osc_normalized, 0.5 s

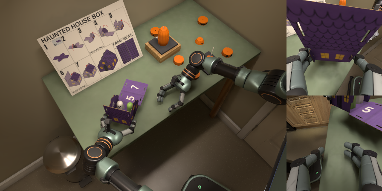R 482 -211 41, 20 80 -57, 95 -31 -10, 50, tips 0 -34 146, 12 33 147, -12 33 147. L 581 -20 103, 22 -83 -52, -95 -29 6, 93, tips 0 52 147, 12 -58 147, -12 -59 147. Base. Camera 274 220 931, 31 -40 -86, -84 -55 -4

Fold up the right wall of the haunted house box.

[0.208, 0.076, 0.006, 0.000, 0.000, 0.000, -0.81, 0.000, -0.231, 0.002, 0.000, 0.214, 0.002, 0.000, 0.214, 0.002, 0.003, 0.012, -0.012, -0.038, -0.016, 0.000, -0.24, 0.000, 0.000, 0.000, 0.000, 0.000, 0.000, 0.000, 0.000, 0.000, 0.000, 0.000, 0.000]
